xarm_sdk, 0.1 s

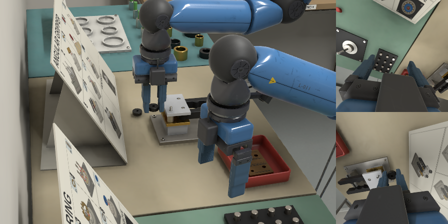R 583 -137 95, 1 0 -100, 100 -4 1, 24. L 534 217 162, 0 0 -100, 24 -97 0, 94. Base. Camera 819 961 770, -20 -83 -52, -98 22 4
right.set_servo_cartesian([583.1, -136.6, 94.9, 179.7, 0.0, 87.9])
right.set_gripper_position(218)
left.set_servo_cartesian([534.1, 216.8, 162.4, 179.8, 0.2, 13.9])
left.set_gripper_position(850)
base.move(0.0, 0.0, 0.0)

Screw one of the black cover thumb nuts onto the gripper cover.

right.set_servo_cartesian([574.1, -137.3, 106.5, 179.7, 0.0, 114.4])
right.set_gripper_position(1)
left.set_servo_cartesian([533.9, 216.7, 162.5, 179.8, 0.2, 13.9])
base.move(-0.2, 0.1, 0.0)
